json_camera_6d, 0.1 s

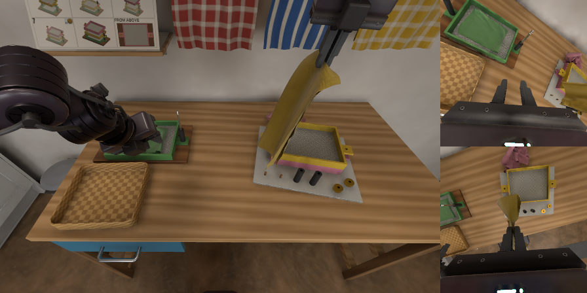R 212 -176 395, 0 57 82, 98 18 -13, 4. L -178 -12 502, 15 16 98, 91 -40 -7, 27. Base. Head 0 47. Camera 595, 0 -68 -73
{"right": {"position": [0.212, -0.176, 0.395], "rotation": [0.220, -0.799, 0.559, 0.975, 0.180, -0.127], "gripper": 0.004}, "left": {"position": [-0.178, -0.012, 0.502], "rotation": [-0.381, -0.902, 0.201, 0.913, -0.402, -0.072], "gripper": 0.027}, "base": [0.000, 0.000, 0.000], "head": [-0.001, 0.820]}

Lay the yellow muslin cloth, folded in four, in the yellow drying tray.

{"right": {"position": [0.211, -0.176, 0.394], "rotation": [0.220, -0.800, 0.558, 0.976, 0.180, -0.127], "gripper": 0.000}, "left": {"position": [-0.178, -0.012, 0.502], "rotation": [-0.382, -0.902, 0.201, 0.913, -0.402, -0.071], "gripper": 0.027}, "base": [0.022, -0.050, 0.000], "head": [-0.001, 0.820]}
